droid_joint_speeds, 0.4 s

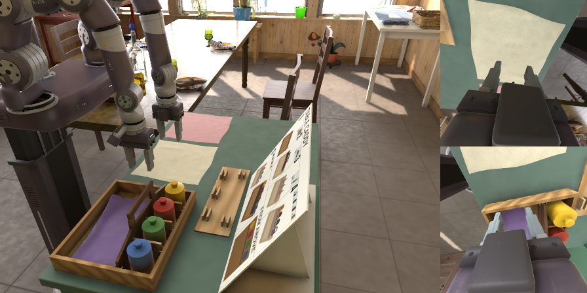R joints -11 12 59 100 2 9 -78, 327 -137 969, 0 1 -100, 100 -4 0, 50. L joints -25 33 32 107 3 9 -71, 353 52 967, 0 -1 -100, -100 3 0, 52. Torso joints 858. Base. Camera 760 -899 1538, -20 83 -52, 97 22 -2

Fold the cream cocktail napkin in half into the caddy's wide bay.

[-0.52, 0.38, -0.15, -0.35, -0.07, 0.11, 0.59, 0.47, 0.52, 0.11, 0.09, 0.01, -0.04, -0.22, -0.49, 0.45, 0.000, 0.000, 0.000, 0.000]
